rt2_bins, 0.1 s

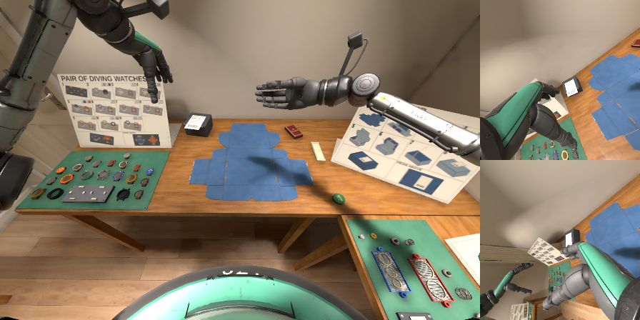R 514 -66 1254, -8 99 6, 86 10 -51, 96, tips 15 -12 123, 21 106 124, 4 106 125, -13 107 122, -28 104 102. L 517 212 1252, 0 0 -100, -100 0 0, 96, tips 15 12 123, 21 -106 124, 4 -106 125, -13 -107 122, -28 -104 102. Base. Head 0 48. Camera 85 0 1449, 66 0 -75, 0 -100 0

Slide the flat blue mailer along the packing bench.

0 142 120 137 165 160 114 0 128 128 128 128 128 128 128 128 128 128 128 128 128 128 128 128 128 128 128 128 128 0 128 128 128 128 128 128 128 128 128 128 128 128 128 128 128 128 128 128 128 128
